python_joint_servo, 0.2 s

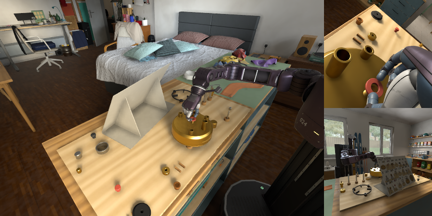R joints 78 50 -69 99 87 -65 3, 531 -129 115, -6 7 -100, 71 71 1, 12, tips 14 21 91, 15 55 93, 5 37 56, -8 35 50, -18 34 45. Torso joints 622. Base. Camera 675 428 573, -1 -82 -58, -100 2 -1
arm.servo_j([1.355, 0.881, -1.202, 1.731, 1.525, -1.130, 0.053])
arm.gripper.move(0.012)
arm.move_thumb(0.014, 0.021, 0.091)
arm.move_index(0.015, 0.055, 0.093)
arm.move_middle(0.005, 0.037, 0.056)
arm.move_ring(-0.008, 0.035, 0.050)
arm.move_little(-0.018, 0.034, 0.045)
torso.move(0.622)
base.move(0.000, 0.000, 0.000)

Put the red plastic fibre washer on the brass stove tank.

arm.servo_j([1.330, 0.881, -1.210, 1.729, 1.509, -1.110, 0.052])
arm.gripper.move(0.000)
arm.move_thumb(0.014, 0.024, 0.090)
arm.move_index(0.015, 0.051, 0.090)
arm.move_ring(-0.008, 0.034, 0.050)
